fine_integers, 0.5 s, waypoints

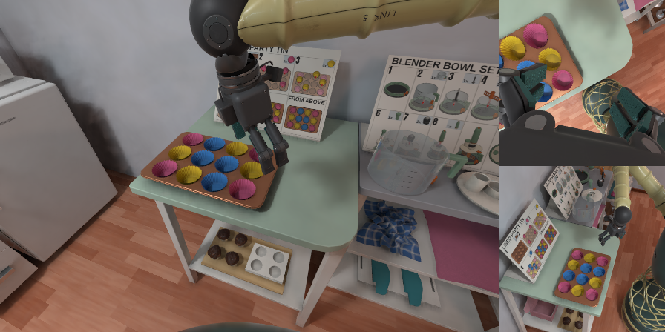R 495 51 991, 15 -21 -97, -82 -57 0, 112. Head 9 41. Camera 133 13 1264, 74 12 -66, 16 -99 0
49471,5100,99117,26611,-13887,3468,11168,1625,7204

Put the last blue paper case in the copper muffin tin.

done
